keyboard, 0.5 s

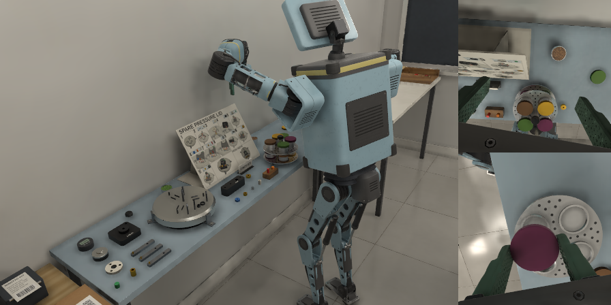R 505 731 2084, -4 100 -7, -81 1 58, 57. L 23 558 1901, 0 100 0, 76 0 66, 110. Base. Camera 895, -3 43 90, 100 7 0

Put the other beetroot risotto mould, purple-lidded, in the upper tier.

R> d1 f24 s1 x10
